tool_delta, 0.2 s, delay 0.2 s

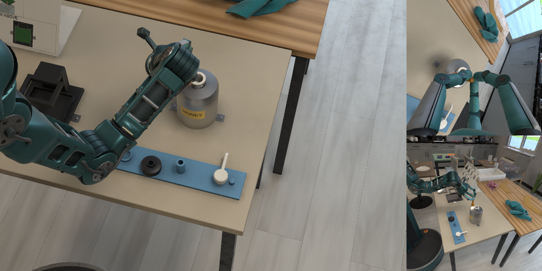R -23 1264 1034, 33 67 67, 93 -37 -9, 7, tips 0 -14 152, 6 3 149, -13 7 152. Base. Camera 2275, 1 84 54, 100 -1 0

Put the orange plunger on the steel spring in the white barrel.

R510525524499500500493t500505498i500500500m506496497 B500500500
